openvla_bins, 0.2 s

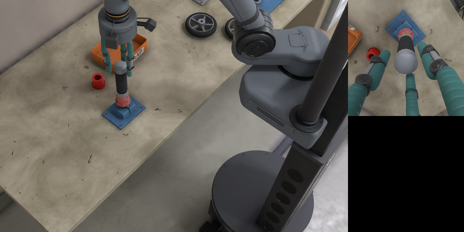R -156 -147 1376, -5 57 82, 75 56 -35, 53. Base. Camera 2064, 4 -57 -82

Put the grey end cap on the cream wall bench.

128 128 128 124 176 198 106 128 128 128
